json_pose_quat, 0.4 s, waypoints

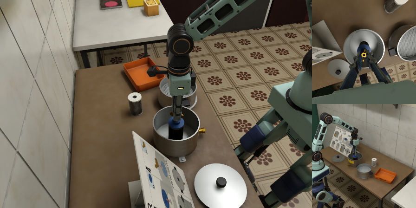R 482 -102 153, 1 0 -100, -22 -97 0, 16. Camera 701 436 761, -19 -69 -70, -96 29 -3
{"arm": {"position": [0.482, -0.102, 0.153], "rotation": [0.000, -0.994, 0.113, -0.003], "gripper": 0.016}}

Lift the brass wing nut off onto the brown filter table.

{"arm": {"position": [0.530, -0.097, 0.184], "rotation": [-0.002, -1.000, -0.023, -0.002], "gripper": 0.009}}
